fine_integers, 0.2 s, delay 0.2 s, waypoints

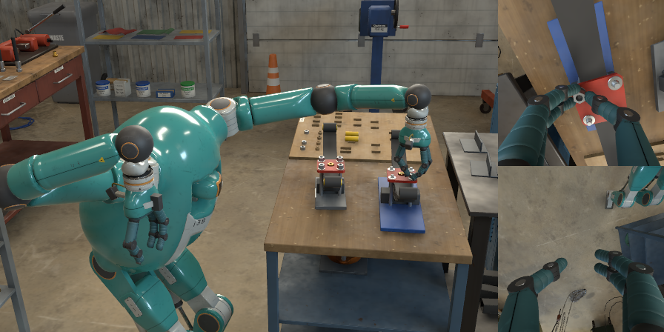R 267 -460 233, 0 0 -100, 0 100 0, 40, tips 0 -29 145, 12 28 146, -12 28 146. L 662 327 126, 0 0 -100, -100 9 0, 8, tips 0 13 145, 12 -9 147, -12 -15 147. Base. Camera 917 -1311 886, -40 82 -41, 91 42 -4
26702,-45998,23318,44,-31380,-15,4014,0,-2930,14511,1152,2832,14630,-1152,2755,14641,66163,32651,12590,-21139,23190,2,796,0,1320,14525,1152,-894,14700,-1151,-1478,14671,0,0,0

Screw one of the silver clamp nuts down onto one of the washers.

26671,-45980,23335,28,-31450,-27,4078,0,-2934,14506,1152,2880,14716,-1151,2732,14648,66115,32666,12660,-22533,21846,18,1866,0,1852,14524,1152,-1729,14671,-1151,-2016,14643,1,-71,-8
